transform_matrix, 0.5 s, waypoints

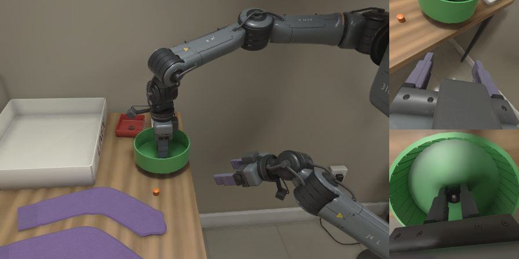R 644 -230 43, 0 0 -100, 2 -100 0, 25. L 472 -95 58, 55 -62 -57, -75 -67 0, 75. Base. Camera 716 547 649, -18 -81 -56, -98 18 5
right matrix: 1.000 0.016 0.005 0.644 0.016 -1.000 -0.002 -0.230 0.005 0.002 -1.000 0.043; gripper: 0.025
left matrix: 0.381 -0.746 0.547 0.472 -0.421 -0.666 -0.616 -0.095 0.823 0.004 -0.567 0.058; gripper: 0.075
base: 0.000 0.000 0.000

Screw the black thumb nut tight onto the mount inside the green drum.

right matrix: 0.535 -0.845 0.002 0.642 -0.845 -0.535 -0.002 -0.231 0.003 -0.001 -1.000 0.037; gripper: 0.000
left matrix: 0.381 -0.746 0.546 0.471 -0.422 -0.666 -0.615 -0.094 0.823 0.004 -0.568 0.056; gripper: 0.074
base: 0.000 0.001 0.000
